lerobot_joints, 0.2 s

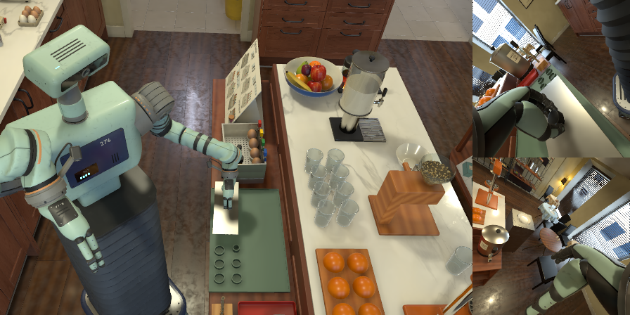R joints 130 70 -82 93 -113 110 -163, 431 -182 736, 0 0 -100, 100 0 0, 81, tips 13 -10 103, 18 89 104, 3 90 105. L joints -32 17 24 108 87 -84 -45, 186 400 91, 0 1 -100, -81 59 1, 20, tips 13 -24 104, 18 -57 105, 3 -56 105. Torso joints 440. Base. Camera 880 -260 1420, -47 47 -74, 66 75 5
{"right_j1.pos": 130.3, "right_j2.pos": 70.1, "right_j3.pos": -82.4, "right_j4.pos": 93.4, "right_j5.pos": -113.3, "right_j6.pos": 109.6, "right_j7.pos": -163.2, "right_grip.pos": 100, "right_thumb_x.pos": 12.6, "right_thumb_y.pos": -10.3, "right_thumb_z.pos": 103.3, "right_index_x.pos": 17.8, "right_index_y.pos": 89.0, "right_index_z.pos": 104.3, "right_middle_x.pos": 3.4, "right_middle_y.pos": 89.6, "right_middle_z.pos": 105.3, "left_j1.pos": -31.6, "left_j2.pos": 17.5, "left_j3.pos": 24.4, "left_j4.pos": 108.4, "left_j5.pos": 86.5, "left_j6.pos": -83.5, "left_j7.pos": -44.6, "left_grip.pos": 25, "left_thumb_x.pos": 12.7, "left_thumb_y.pos": -23.6, "left_thumb_z.pos": 104.3, "left_index_x.pos": 18.4, "left_index_y.pos": -56.9, "left_index_z.pos": 105.0, "left_middle_x.pos": 3.0, "left_middle_y.pos": -56.0, "left_middle_z.pos": 104.7, "t1.pos": 440.3, "forward.pos": 0.0, "left.pos": 0.0, "turn_left.pos": 0.0}

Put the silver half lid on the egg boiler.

{"right_j1.pos": 130.4, "right_j2.pos": 70.1, "right_j3.pos": -82.4, "right_j4.pos": 93.2, "right_j5.pos": -113.3, "right_j6.pos": 109.7, "right_j7.pos": -163.3, "right_grip.pos": 100, "right_thumb_x.pos": 12.6, "right_thumb_y.pos": -10.3, "right_thumb_z.pos": 103.3, "right_index_x.pos": 17.8, "right_index_y.pos": 89.0, "right_index_z.pos": 104.3, "right_middle_x.pos": 3.4, "right_middle_y.pos": 89.6, "right_middle_z.pos": 105.3, "left_j1.pos": -34.3, "left_j2.pos": 21.1, "left_j3.pos": 26.4, "left_j4.pos": 116.2, "left_j5.pos": 91.2, "left_j6.pos": -87.5, "left_j7.pos": -36.7, "left_grip.pos": 7, "left_thumb_x.pos": 14.0, "left_thumb_y.pos": -38.4, "left_thumb_z.pos": 100.1, "left_index_x.pos": 17.7, "left_index_y.pos": -47.2, "left_index_z.pos": 102.1, "left_middle_x.pos": 3.3, "left_middle_y.pos": -51.4, "left_middle_z.pos": 102.9, "t1.pos": 439.2, "forward.pos": 0.1, "left.pos": -0.1, "turn_left.pos": 0.0}
